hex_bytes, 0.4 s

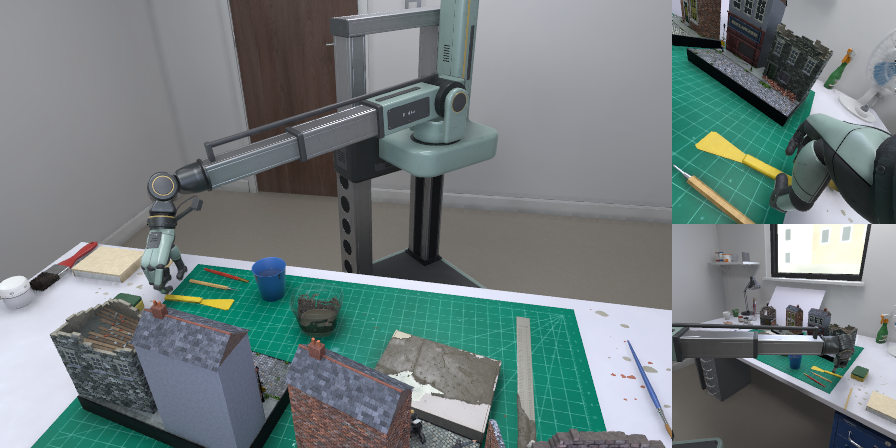R -409 632 848, 16 99 -4, -22 0 -98, 17, tips 17 24 107, 17 69 108, 6 43 74, -10 40 66. Camera 1413, -3 50 87, 100 5 0

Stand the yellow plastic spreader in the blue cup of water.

7DA81D96C8177F3803D07800800800800800800800800800800800800
